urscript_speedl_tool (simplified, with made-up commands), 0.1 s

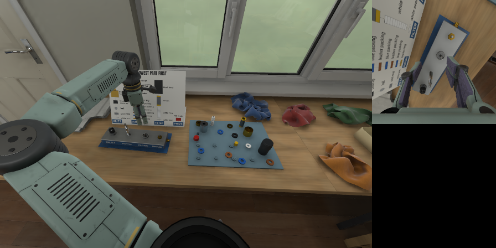R -206 441 510, 0 100 0, 33 0 -94, 57. Base. Camera 1321, 0 69 72, 100 0 0

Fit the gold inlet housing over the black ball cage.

speedl(in_tool([0.225, 0.080, 0.011, -0.02, -0.07, -0.32]), a=5)
rq_move(134)
set_base([0.000, 0.000, 0.00])
